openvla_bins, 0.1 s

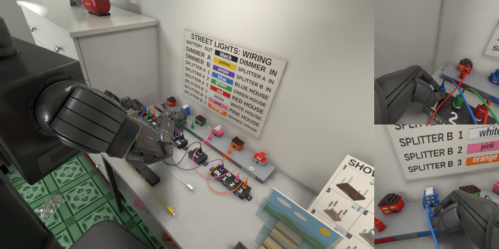R -51 -47 1122, -26 8 96, 94 -20 27, 0, tips 16 30 103, 14 48 106, 6 37 53, -9 36 47, -18 35 43. L -243 -82 1154, 72 52 46, 3 64 -77, 0, tips 17 -31 104, 14 -48 106, 5 -38 52, -8 -36 47, -18 -35 43. Base. Camera 701, 5 -78 -62

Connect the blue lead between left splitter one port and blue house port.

128 127 127 129 128 128 0 127 122 132 126 134 133 128 128 128 128 128 128 128 128 128 128 127 127 128 128 128 1 128 134 132 127 122 133 128 128 128 128 128 128 128 128 128 128 128 128
